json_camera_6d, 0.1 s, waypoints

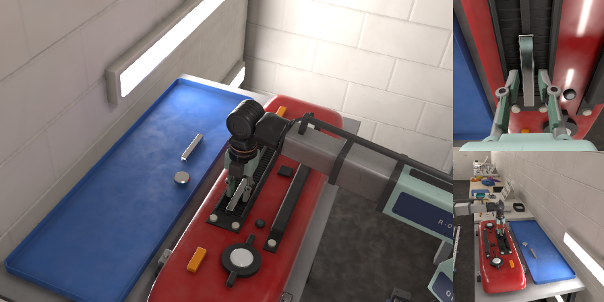R 30 105 1305, -6 77 64, 93 28 -25, 30. Base. Camera 1006, 6 -77 -64
{"arm": {"position": [0.030, 0.105, 1.305], "rotation": [0.368, -0.577, 0.729, 0.928, 0.277, -0.249], "gripper": 0.030}, "base": [0.000, 0.000, 0.000]}

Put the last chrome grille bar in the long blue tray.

{"arm": {"position": [0.030, 0.105, 1.305], "rotation": [0.368, -0.578, 0.729, 0.928, 0.277, -0.249], "gripper": 0.000}, "base": [0.000, 0.000, 0.000]}
